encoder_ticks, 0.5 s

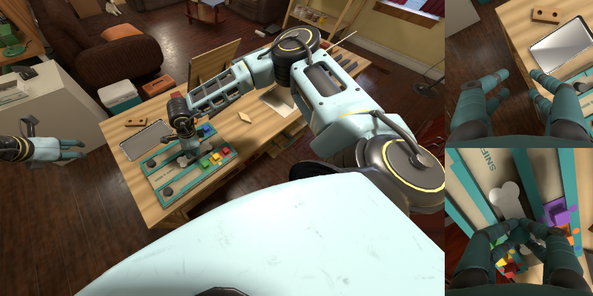R joints 93 25 -114 104 -94 67 -88, 414 -56 70, 0 0 -100, 97 -22 0, 0, tips 19 -7 128, 19 7 128, -19 14 130, -19 -12 130. L joints 104 69 -114 106 -98 54 -68, 543 302 164, 40 -13 -90, -31 -95 0, 32, tips 19 24 131, 19 -23 131, -19 -24 131, -19 24 131. Torso joints 821. Base. Camera 114 -27 603, 42 -23 -88, -47 -88 0
3101,2335,754,3233,983,2815,1048,0,19,-7,128,19,7,128,-19,14,130,-19,-12,130,3227,2830,756,3256,936,2668,1272,32,19,24,131,19,-23,131,-19,-24,131,-19,24,131,821,0,0,2048

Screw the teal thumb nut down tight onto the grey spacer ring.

3091,2350,768,3245,973,2823,1913,0,19,0,124,19,-6,121,-19,-9,119,-19,8,119,3230,2834,757,3264,933,2670,1276,32,19,25,131,19,-23,131,-19,-25,131,-19,25,131,820,0,0,2048
